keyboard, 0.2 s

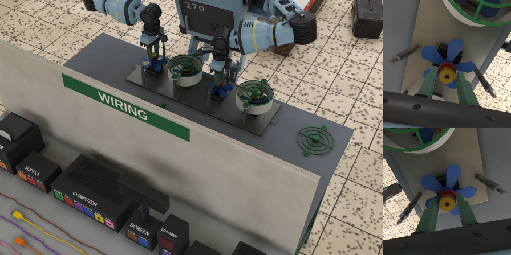R -153 1330 1694, 0 100 0, -59 0 -81, 34. L 130 1330 1528, 0 100 0, 38 0 92, 34. Base. Camera 1445, 1 73 69, 100 -1 0

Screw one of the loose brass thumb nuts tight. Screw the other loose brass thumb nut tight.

R> q23 L> q23
